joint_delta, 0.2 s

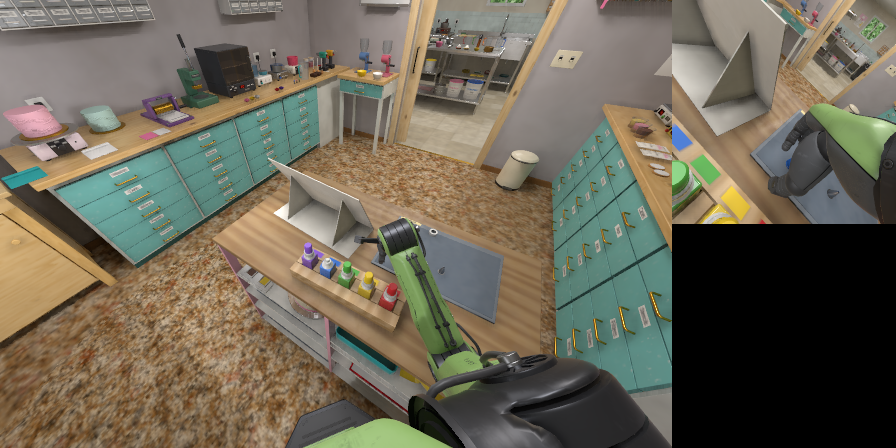R joints 10 20 121 -100 34, 484 -286 149, 0 1 -100, 85 -53 -1, 26, tips 15 19 125, 15 76 126, 6 43 74, -10 40 66. Torso joints 793. Base. Head -17 46. Camera 127 -24 709, 66 -21 -72, -30 -95 0

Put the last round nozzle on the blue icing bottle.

R492549449524594498t500503499i500494499m500500499r500500499 B500500500
